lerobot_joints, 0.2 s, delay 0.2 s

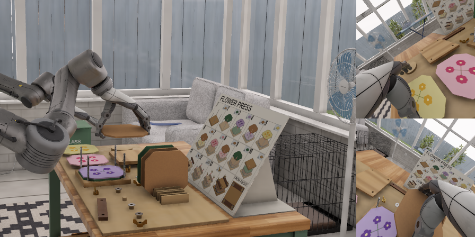R joints 56 24 -46 104 28 -98 67, 687 -46 168, 1 8 -100, 100 -1 1, 104, tips 7 -22 126, 25 122 129, 6 119 131, -11 121 127. L joints 33 72 -52 115 39 -51 64, 630 339 57, 1 -9 -100, -100 0 -1, 104, tips 6 35 118, 25 -137 118, 7 -137 118, -12 -137 114. Torso joints 739. Base. Camera 274 -1629 526, 34 92 -19, 94 -34 3
{"right_j1.pos": 55.9, "right_j2.pos": 24.0, "right_j3.pos": -46.3, "right_j4.pos": 104.4, "right_j5.pos": 27.6, "right_j6.pos": -97.6, "right_j7.pos": 66.7, "right_grip.pos": 100, "right_thumb_x.pos": 7.4, "right_thumb_y.pos": -21.9, "right_thumb_z.pos": 126.4, "right_index_x.pos": 25.2, "right_index_y.pos": 122.4, "right_index_z.pos": 129.4, "right_middle_x.pos": 6.4, "right_middle_y.pos": 118.8, "right_middle_z.pos": 131.3, "right_ring_x.pos": -11.1, "right_ring_y.pos": 121.2, "right_ring_z.pos": 126.6, "left_j1.pos": 33.2, "left_j2.pos": 71.8, "left_j3.pos": -52.1, "left_j4.pos": 114.5, "left_j5.pos": 39.0, "left_j6.pos": -51.1, "left_j7.pos": 63.8, "left_grip.pos": 100, "left_thumb_x.pos": 6.1, "left_thumb_y.pos": 35.1, "left_thumb_z.pos": 117.7, "left_index_x.pos": 25.1, "left_index_y.pos": -136.6, "left_index_z.pos": 117.9, "left_middle_x.pos": 6.7, "left_middle_y.pos": -136.9, "left_middle_z.pos": 118.3, "left_ring_x.pos": -11.6, "left_ring_y.pos": -136.7, "left_ring_z.pos": 114.3, "t1.pos": 738.9, "forward.pos": 0.0, "left.pos": 0.0, "turn_left.pos": 0.0}

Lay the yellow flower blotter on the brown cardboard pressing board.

{"right_j1.pos": 57.8, "right_j2.pos": 16.4, "right_j3.pos": -54.3, "right_j4.pos": 103.2, "right_j5.pos": 22.8, "right_j6.pos": -103.3, "right_j7.pos": 72.1, "right_grip.pos": 100, "right_thumb_x.pos": 4.6, "right_thumb_y.pos": -26.5, "right_thumb_z.pos": 123.5, "right_index_x.pos": 25.1, "right_index_y.pos": 113.9, "right_index_z.pos": 132.2, "right_middle_x.pos": 6.4, "right_middle_y.pos": 117.6, "right_middle_z.pos": 131.5, "right_ring_x.pos": -11.1, "right_ring_y.pos": 119.0, "right_ring_z.pos": 127.3, "left_j1.pos": 33.2, "left_j2.pos": 71.7, "left_j3.pos": -52.1, "left_j4.pos": 114.5, "left_j5.pos": 38.8, "left_j6.pos": -51.3, "left_j7.pos": 63.9, "left_grip.pos": 100, "left_thumb_x.pos": 5.9, "left_thumb_y.pos": 34.9, "left_thumb_z.pos": 117.9, "left_index_x.pos": 25.1, "left_index_y.pos": -136.6, "left_index_z.pos": 117.9, "left_middle_x.pos": 6.7, "left_middle_y.pos": -136.8, "left_middle_z.pos": 118.3, "left_ring_x.pos": -11.5, "left_ring_y.pos": -136.3, "left_ring_z.pos": 115.1, "t1.pos": 739.5, "forward.pos": -0.1, "left.pos": -0.1, "turn_left.pos": 0.0}
